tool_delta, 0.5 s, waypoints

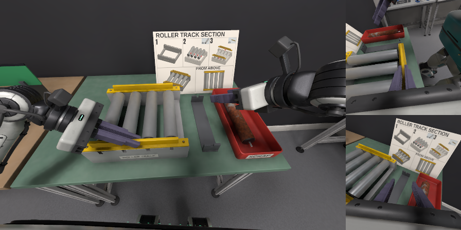R 169 278 330, -29 65 70, 92 0 39, 61. L -115 342 195, 75 66 5, 6 0 -100, 9. Base. Head 2 49. Camera 1254, 0 75 66, 100 0 0

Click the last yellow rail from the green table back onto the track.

R500500500 L501500498500500500523 B500500500
